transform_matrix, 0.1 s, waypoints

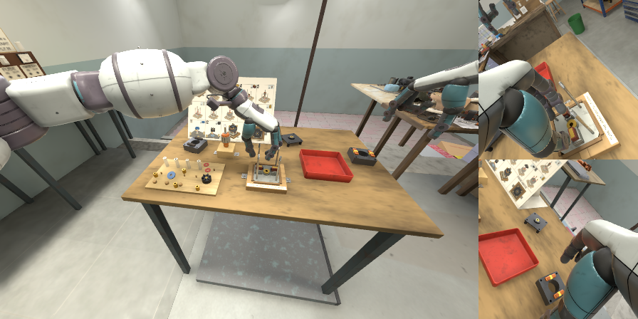R 725 -450 220, 0 1 -100, 87 49 1, 63, tips 21 1 153, 21 114 155, 9 55 93. L 697 -31 115, -1 -4 -100, 6 100 -4, 29, tips 21 -33 153, 34 -83 155, 9 -83 155. Base. Head 4 38. Camera 265 7 420, 79 6 -61, 7 -100 0
right matrix: -0.486 0.874 0.002 0.725 0.874 0.486 0.006 -0.450 0.004 0.005 -1.000 0.220; gripper: 0.063; thumb: 0.021 0.001 0.153; index: 0.021 0.114 0.155; middle: 0.009 0.055 0.093
left matrix: -0.998 0.057 -0.011 0.697 0.057 0.998 -0.039 -0.031 0.009 -0.040 -0.999 0.115; gripper: 0.029; thumb: 0.021 -0.033 0.153; index: 0.034 -0.083 0.155; middle: 0.009 -0.083 0.155
base: 0.000 0.000 0.000
head: 0.075 0.661

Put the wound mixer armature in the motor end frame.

right matrix: -0.485 0.874 0.002 0.724 0.874 0.485 0.006 -0.450 0.005 0.005 -1.000 0.219; middle: 0.009 0.054 0.092
left matrix: -0.998 0.058 -0.006 0.696 0.058 0.997 -0.041 -0.030 0.004 -0.041 -0.999 0.162; gripper: 0.042; thumb: 0.021 -0.025 0.153; index: 0.034 -0.091 0.155; middle: 0.009 -0.091 0.155
head: 0.067 0.662
